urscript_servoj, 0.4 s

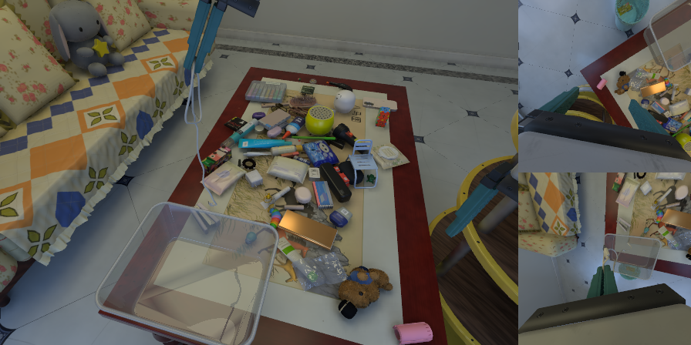R joints 43 36 23 73 -22 45 100, 712 -520 1044, 42 -12 -90, -79 44 -43, 3. L joints -32 34 -1 109 -11 42 40, 505 -91 920, 0 0 -100, 0 -100 0, 110. Camera 838 -101 1243, -34 -60 -72, -87 50 0
servoj([0.7565, 0.6283, 0.4016, 1.2677, -0.3880, 0.7859, 1.7367]) # right
rq_move(249) # right
servoj([-0.5564, 0.5987, -0.0151, 1.8967, -0.1935, 0.7374, 0.6930]) # left
rq_move(0) # left

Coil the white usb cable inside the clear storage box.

servoj([0.6199, 0.7113, 0.2851, 1.2918, -0.4466, 0.6522, 2.1442]) # right
rq_move(255) # right
